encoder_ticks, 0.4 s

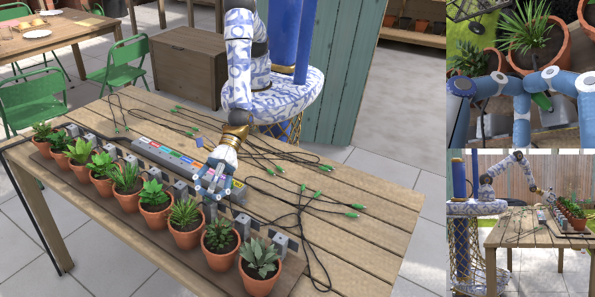R joints -21 48 9 108 24 -41 140, 666 254 124, 86 19 -46, -34 -47 -82, 0, tips 0 -4 135, 12 5 133, -5 5 134. Torso joints 560. Base. Camera 1142 674 736, -64 -50 -58, -60 80 -1
1809,2594,2145,3277,2319,1580,3641,0,0,-4,135,12,5,133,-5,5,134,560,0,0,2048

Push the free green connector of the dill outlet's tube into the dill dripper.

1802,2574,2132,3260,2365,1671,3604,0,0,3,130,5,3,129,2,-1,128,560,0,0,2048
